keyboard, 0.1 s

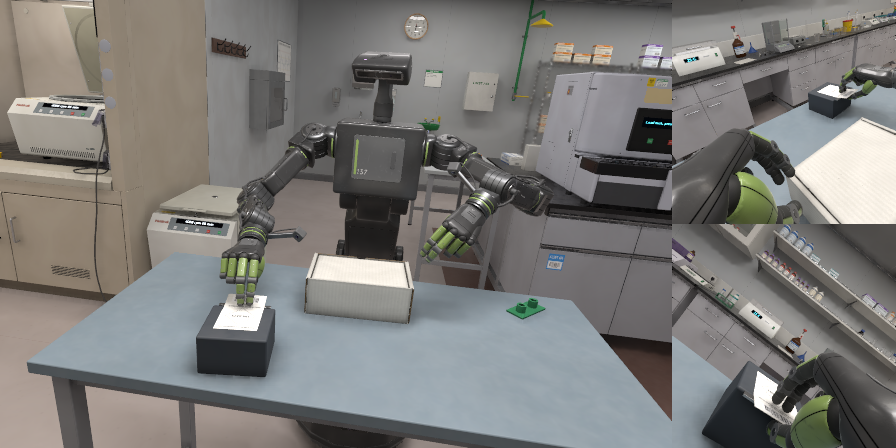R -145 410 730, 1 79 -62, 0 -62 -79, 15, tips 15 32 125, 23 62 125, 6 62 125, -10 40 66, -21 39 60. L 233 341 868, -50 86 10, 41 13 90, 24, tips 15 -27 124, 24 -66 125, 6 -67 125, -10 -41 65, -22 -39 59. Base. Camera 1342, 2 31 95, 100 -7 0

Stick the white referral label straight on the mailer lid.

R> w1 x8 thumb 0 2 0 index 0 -3 0 middle 0 -3 0
